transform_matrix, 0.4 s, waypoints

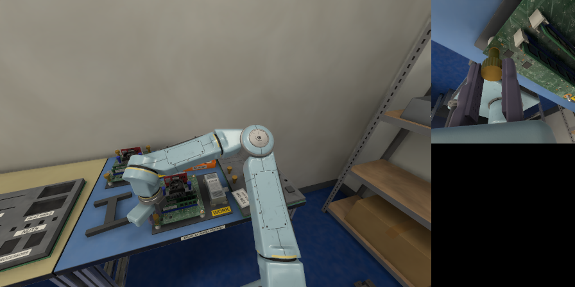R 389 261 46, 0 0 -100, 76 -65 0, 21. Camera 26 160 528, 81 -23 -53, -28 -96 0
matrix: 0.650 0.760 0.001 0.389 0.760 -0.650 0.001 0.261 0.001 0.000 -1.000 0.046; gripper: 0.021

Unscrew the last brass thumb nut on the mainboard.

matrix: 0.647 0.762 0.001 0.389 0.762 -0.647 0.001 0.261 0.001 0.000 -1.000 0.046; gripper: 0.031
